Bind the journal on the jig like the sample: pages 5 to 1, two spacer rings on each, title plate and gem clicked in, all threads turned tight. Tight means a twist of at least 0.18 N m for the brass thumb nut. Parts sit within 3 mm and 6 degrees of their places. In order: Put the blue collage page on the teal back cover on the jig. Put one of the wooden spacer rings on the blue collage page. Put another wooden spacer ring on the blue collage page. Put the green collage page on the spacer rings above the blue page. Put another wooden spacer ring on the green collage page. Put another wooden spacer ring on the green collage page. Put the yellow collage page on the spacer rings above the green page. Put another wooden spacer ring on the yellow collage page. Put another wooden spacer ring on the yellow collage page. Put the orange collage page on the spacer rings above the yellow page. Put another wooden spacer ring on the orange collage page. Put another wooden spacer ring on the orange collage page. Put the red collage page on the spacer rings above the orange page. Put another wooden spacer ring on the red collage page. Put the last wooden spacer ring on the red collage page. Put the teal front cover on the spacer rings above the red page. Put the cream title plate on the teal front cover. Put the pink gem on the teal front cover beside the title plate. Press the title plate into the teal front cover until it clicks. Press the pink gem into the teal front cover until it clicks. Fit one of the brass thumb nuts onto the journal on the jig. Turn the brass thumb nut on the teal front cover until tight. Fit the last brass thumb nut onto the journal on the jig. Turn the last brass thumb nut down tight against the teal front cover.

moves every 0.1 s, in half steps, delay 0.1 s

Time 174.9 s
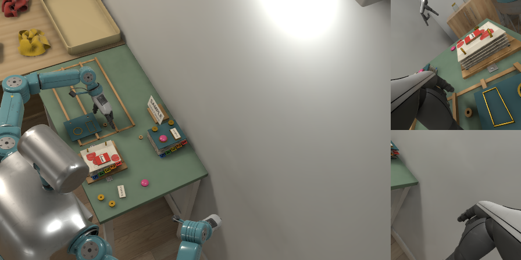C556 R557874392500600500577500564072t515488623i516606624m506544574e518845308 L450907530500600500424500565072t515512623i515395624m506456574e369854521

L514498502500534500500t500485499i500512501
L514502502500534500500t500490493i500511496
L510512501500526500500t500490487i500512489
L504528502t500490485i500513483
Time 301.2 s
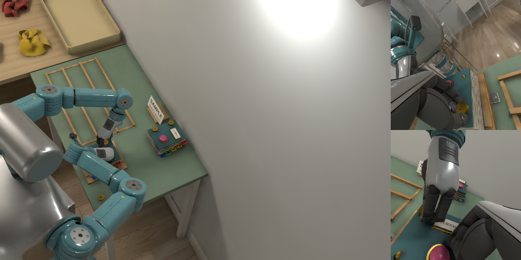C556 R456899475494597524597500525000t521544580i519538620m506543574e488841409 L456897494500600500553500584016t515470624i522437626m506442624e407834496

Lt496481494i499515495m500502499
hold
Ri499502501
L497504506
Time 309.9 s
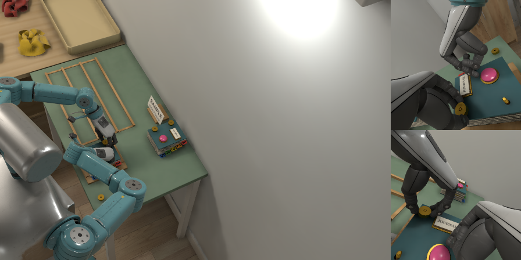C556 R456899475494597524597500525000t521544580i519538620m506543574e488841409 L456897495500600500417500556021t514473625i524437625m506438625e368837505

L500502502500506500500i500499500m500506500
Ri499504502 L498502502500526500500t501494499i500501500m500502499
L498504502500548502500t501486496i499505498m500504497
Ri499505502 L498504500500552502500t501479494i498510497m499508496
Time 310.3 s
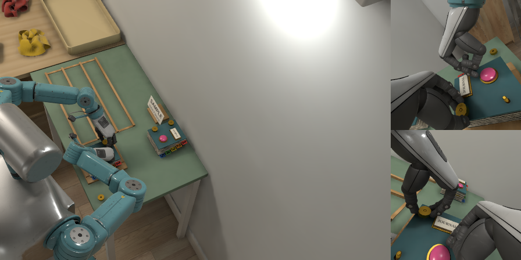C556 R456899475494597524597500525000t521544580i519538620m506543574e488841409 L456897495501600501422500562019t515474625i524438626m506442626e369838505

L498502500500546500500i498511496m499508496
Ri498505502 L498502500500528500500t500479494i498512496m500508496
hold
Lt498480493
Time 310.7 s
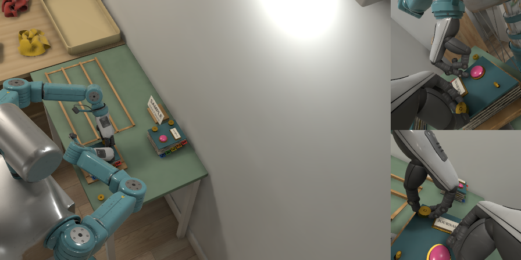C556 R456899475494597524597500525000t521544580i519539620m506543574e488841409 L456897495501600500444500583016t518471624i523438625m506443624e376838505

Lt497480493
hold
L498502500500516500500
Ri499504502 L498502500500540500500
L496502499500554502500t495480494i499513496m499506497
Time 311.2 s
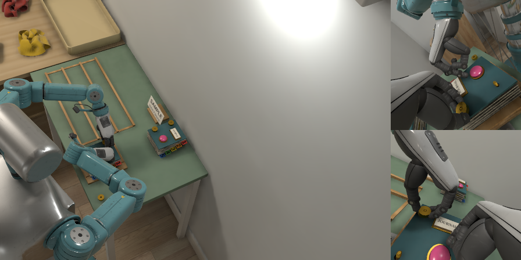C556 R456899475494597524597500525000t521544580i519539620m506543574e488841409 L456897495501600500447500585016t518471624i523438626m506443624e378838505

L496502499502552502500
L496502499502538502500
Lt492481493
L496504499500508500500
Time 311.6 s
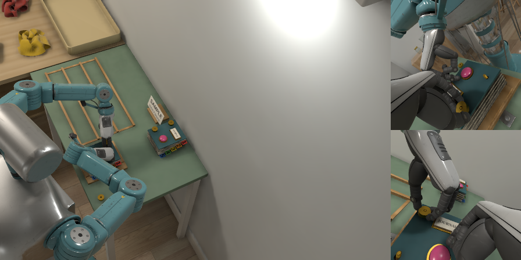C556 R456899475494597524597500525000t521544580i519539620m506543574e488841409 L456897495500600500477500597015t519471624i524437626m505444624e387838503

Ri499504502 Lt499481494m501505498
hold
L494502499502504502500t504483495
L494502499502516502500
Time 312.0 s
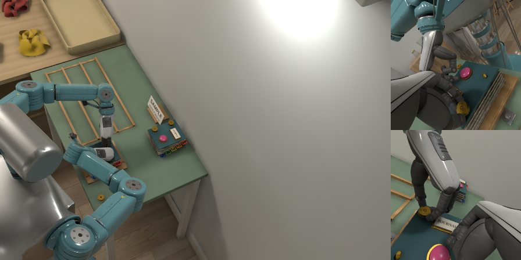C556 R456899475494597524597500525000t521544580i519538620m506543574e488841409 L456897495501600500480501598011t510468623i525438626m506446624e388838503

L494504499500530502500i497515496
L492504501500534502500
L492504501502530502500e525488495
Ri499503502 L492504501502520502500
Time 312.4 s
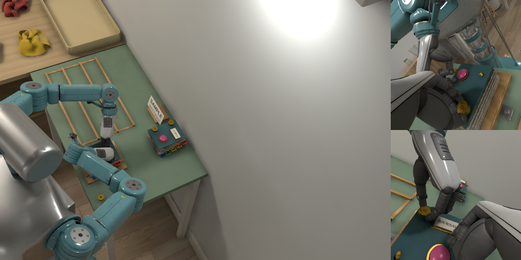C556 R456899475494597524597500525000t521544580i519538620m506543574e488841409 L457897495501600499496501600012t513469624i524437626m506447624e393837502

Lt501481494i498515495m500502499
hold
Ri499504502
Ri499505502
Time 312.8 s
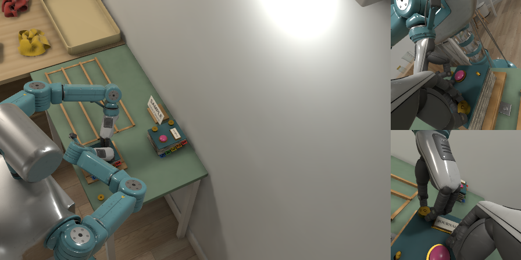C556 R456899475494597524597500525000t521544580i519538620m506543574e488841409 L457897495501600499504501600012t514469624i524437627m506447624e395835501

Lt500490498i499508498m500501500
Ri498506502 Lt500499500i499500500m500500499
Lt500501500i500499500m500499500
Lt500501500i500498500m500498500
Lt500502500i500498500m500497500
Ri499504503 Lt500502499i500497500m500496500
Ri499504502 Lt501505500i500493500m501486501
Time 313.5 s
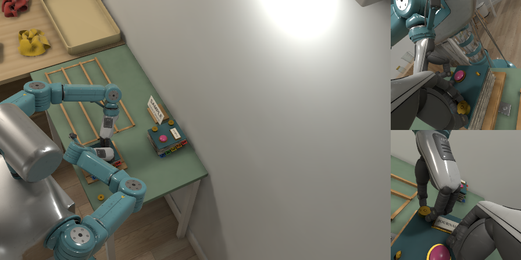C556 R456899475494597524597500525000t521544580i519539620m506543574e488841409 L457897495500600500504500600016t514472624i524436626m506446624e395835501

Ri499503502 Lt501503500i500494499m501484501
Ri499504502 Lt501500500m501484501
hold
Li500501500m500492502
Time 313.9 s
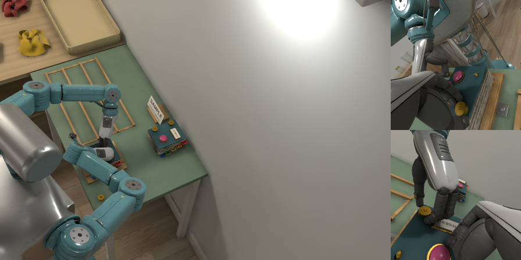C556 R456899475494597524597500525000t521544580i519539620m506543574e488841409 L455897495500600500504500600028t515475624i524430625m506434623e395835501

Li500503500m500492503
hold
Ri499505502 Lm501492503
Lm501492503
R500504498 Lm500493503
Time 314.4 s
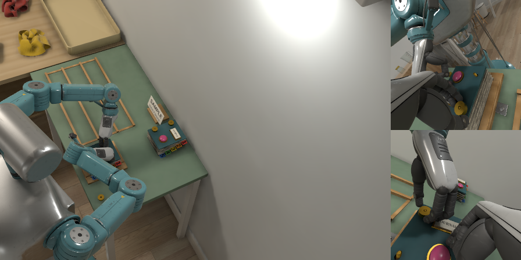C556 R456899475494597524597500525000t521544580i519539620m506543574e488841409 L455897495500600500504500600026t515474624i524433625m507433624e395835501

R500480498 Lm500493503
R502454496 Lm500493503
R513448490498498500500i499503502 Lm500492503
R527460479i499504502 Lm500493503
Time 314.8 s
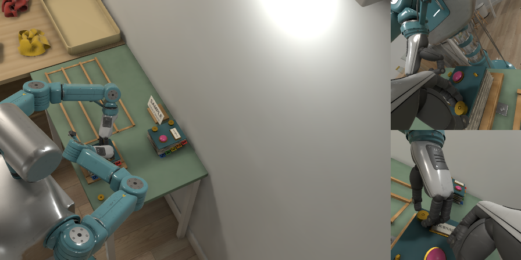C556 R456893474494597524597500526000t521544580i518543622m506543574e489839409 L456897495500600500504500600026t515474624i524433625m506433625e395835501

R551472460496494499500 Lm500493503
R574474443494490497500i500502501e584446460 L501500496t500504500i500496500m500489503
R587476432494490497500e593420453 L501480496t500505500i500495500m500486502
R589478431494490499500e588426439 L501458494502498500500m501486502
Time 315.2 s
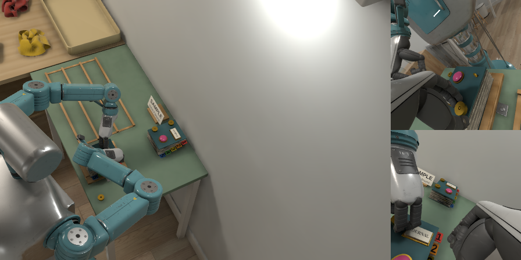C556 R468886465494598521595499531000t521544580i517548624m506543574e501832404 L455896495500600500504500600030t515476624i524430625m506431626e395835502

R588480429492490499500 L503454476500482498500m500489501
R588482429492490497500 L501468458500462500500m500502499
R588484429492490497500 L500484437500440500500m500508498
R589484431494488497500 L500492423500426500500m500508498
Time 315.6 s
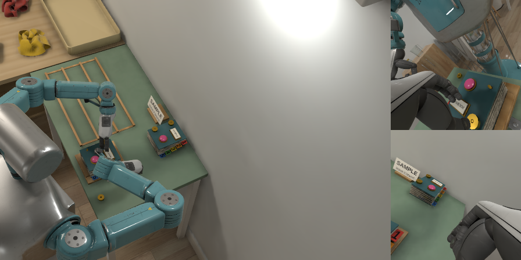C556 R487882449494599516593499538000t521544580i518548625m506543574e518820388 L456889489500600501486499599039t515478624i524428625m507421627e389834504

R590484429494488497500 L501500415500420500500
R588484429494490497500 L501504413498420500500e439508502
R585486430492490497500 L501510413498422500500e454510498
R585486432494490497500 L499514413498422500500e471524488
